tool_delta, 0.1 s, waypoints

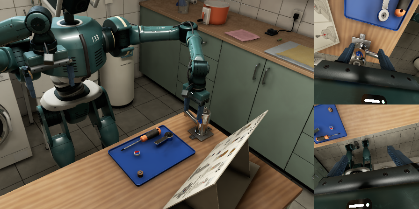R -299 455 720, 0 100 0, -79 0 -62, 110. L 184 689 936, -1 100 -1, -63 1 78, 65. Base. Camera 821, 3 57 82, 100 -5 0

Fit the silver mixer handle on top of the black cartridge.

R500500500 L529511523500501397493 B500500500
